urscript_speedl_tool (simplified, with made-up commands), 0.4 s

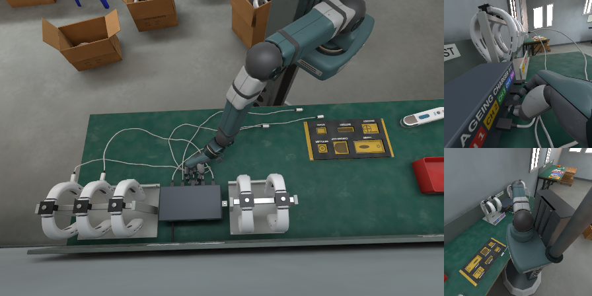R -153 951 185, -12 64 -76, -99 -5 12, 5, tips 15 33 124, 15 60 126, 7 45 63. Base. Camera 989, -3 94 33, 100 3 0

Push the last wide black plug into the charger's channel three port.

speedl(in_tool([0.004, 0.000, 0.006, 0.00, 0.00, 0.00]), a=5)
rq_move(255)
set_thumb([0.008, 0.053, -0.031])
set_index([0.013, -0.050, -0.033])
set_middle([0.000, 0.000, 0.003])
set_base([0.000, 0.000, 0.000])
